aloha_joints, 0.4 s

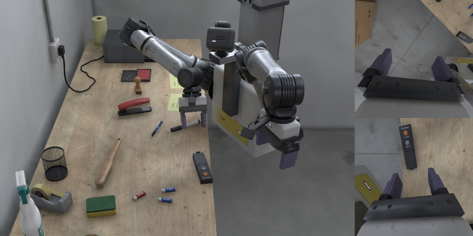R joints 128 27 -93 140 -77 54 47, 273 10 146, 16 42 -89, 94 -35 0, 61. L joints 153 -3 108 72 27 101 -71, 363 525 406, 0 0 -100, -11 -99 0, 94. Torso joints 201. Camera 1022 1184 1106, -42 -72 -56, -86 50 0
[2.678, -0.046, 1.882, 1.253, 0.465, 1.757, -1.240, 1.00, 2.233, 0.463, -1.627, 2.440, -1.340, 0.947, 0.817, 0.65, 0.201]

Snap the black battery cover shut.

[2.678, -0.047, 1.882, 1.255, 0.465, 1.756, -1.240, 1.00, 2.237, 0.469, -1.617, 2.437, -1.324, 0.954, 0.807, 1.00, 0.201]
